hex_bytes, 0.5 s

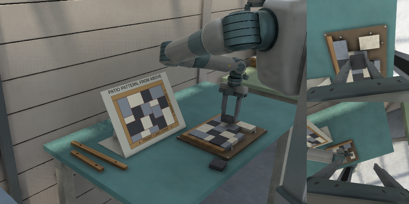R 497 270 1554, 0 100 0, 94 0 35, 128. L 380 669 1458, -6 100 -7, 74 0 -67, 57. Base. Camera 1628, 0 38 93, 100 -1 0

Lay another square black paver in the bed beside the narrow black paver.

7FF805801800800800000A548408827F77FB81FA2C800800800
